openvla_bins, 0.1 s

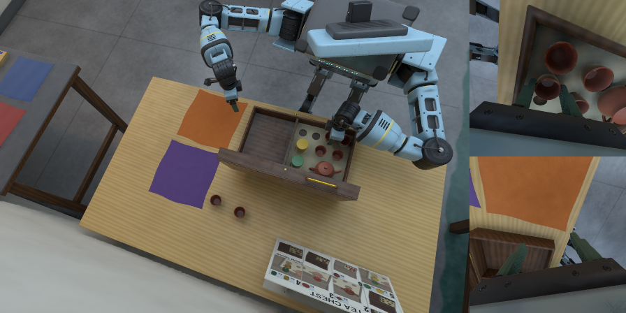R 1 -242 1260, 20 34 92, -10 -93 37, 87. L 408 -82 1250, 2 34 94, -23 91 -33, 46. Base. Camera 1222, -11 -35 -93

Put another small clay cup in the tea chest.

128 128 128 128 128 128 201 128 128 128 128 128 128 141 128 128 128
